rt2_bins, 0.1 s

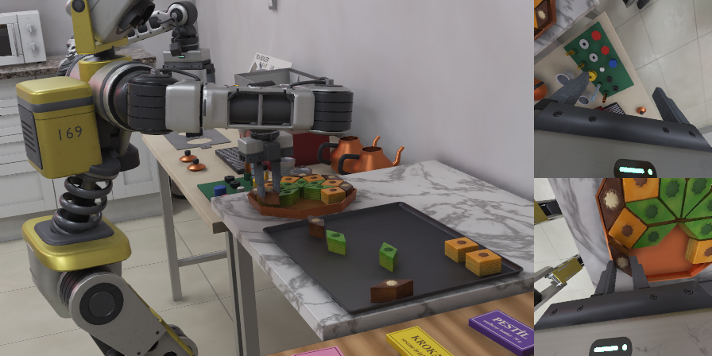R 348 -59 57, 0 1 -100, 99 -12 0, 25. L 340 301 221, 0 0 -100, -59 81 0, 110. Base. Camera -363 -1350 528, 46 84 -29, 86 -50 -7

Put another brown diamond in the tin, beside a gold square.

0 128 128 124 128 128 124 200 128 128 128 128 128 128 0 128 128 128
